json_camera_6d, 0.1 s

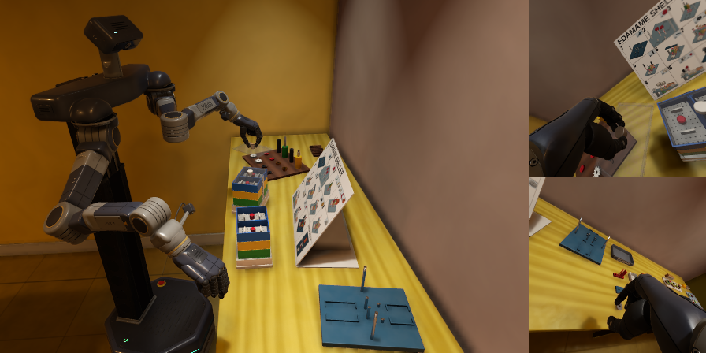R -121 275 827, 10 90 43, 93 8 -36, 12, tips 15 28 124, 15 66 125, 6 43 74, -10 40 66, -22 39 60. L -56 -141 1531, 12 88 47, -99 13 0, 15, tips 15 -33 124, 24 -63 125, 6 -63 125, -10 -42 56, -22 -42 51. Base. Camera 795, -2 -89 -46
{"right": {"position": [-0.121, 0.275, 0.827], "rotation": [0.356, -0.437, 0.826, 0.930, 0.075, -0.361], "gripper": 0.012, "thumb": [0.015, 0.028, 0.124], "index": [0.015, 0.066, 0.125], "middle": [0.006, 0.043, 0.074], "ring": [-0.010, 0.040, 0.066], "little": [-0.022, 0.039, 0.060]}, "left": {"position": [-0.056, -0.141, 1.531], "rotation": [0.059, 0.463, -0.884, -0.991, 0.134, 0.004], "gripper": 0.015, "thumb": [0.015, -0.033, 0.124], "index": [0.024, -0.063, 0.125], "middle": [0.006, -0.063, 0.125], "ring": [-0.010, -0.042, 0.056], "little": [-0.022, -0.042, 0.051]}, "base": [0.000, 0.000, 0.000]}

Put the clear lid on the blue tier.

{"right": {"position": [-0.121, 0.275, 0.827], "rotation": [0.356, -0.437, 0.826, 0.930, 0.075, -0.361], "gripper": 0.012, "thumb": [0.015, 0.027, 0.125], "index": [0.015, 0.065, 0.125], "middle": [0.006, 0.043, 0.075], "ring": [-0.010, 0.041, 0.065], "little": [-0.021, 0.039, 0.060]}, "left": {"position": [-0.051, -0.125, 1.480], "rotation": [-0.037, 0.459, -0.888, -0.992, 0.092, 0.088], "gripper": 0.000, "thumb": [0.017, -0.046, 0.120], "index": [0.023, -0.057, 0.124], "middle": [0.006, -0.057, 0.122], "ring": [-0.011, -0.042, 0.057], "little": [-0.022, -0.042, 0.051]}, "base": [0.000, 0.000, 0.000]}
